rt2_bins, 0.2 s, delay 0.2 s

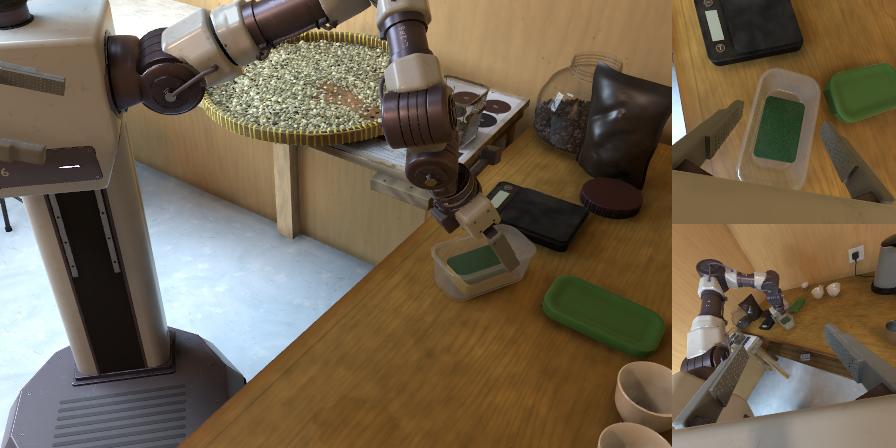R 312 83 371, 4 96 -29, 97 -11 -23, 104. L 263 670 74, -15 52 -84, 96 27 0, 104. Camera 1045 280 738, -79 15 -60, 18 98 1

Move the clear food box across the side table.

0 128 128 128 128 128 128 0 128 128 127 128 128 128 1
